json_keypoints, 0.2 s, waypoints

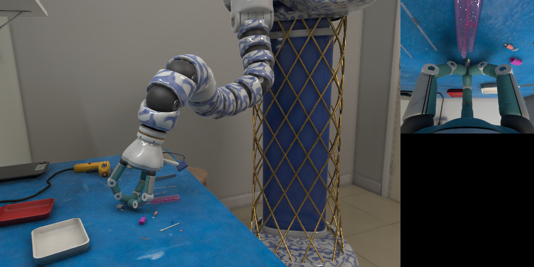R 842 -419 10, 19 -33 -92, 98 4 19, 2, tips 0 -10 133, 8 6 133, -6 3 132. Camera 1402 -108 290, -95 -24 -20, -23 97 -4
{"arm": {"points": [818.9, -379.2, 120.3, 830.9, -419.8, 7.5, 852.5, -418.9, 11.6], "thumb": [0.0, -10.1, 133.1], "index": [8.2, 6.0, 133.2], "middle": [-5.8, 3.3, 131.7]}}

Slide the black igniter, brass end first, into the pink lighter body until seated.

{"arm": {"points": [813.2, -367.0, 118.0, 825.2, -408.8, 5.7, 844.8, -408.6, 9.4], "thumb": [0.0, -7.1, 131.4], "index": [4.9, 1.8, 130.3], "middle": [-4.8, 2.7, 131.2]}}
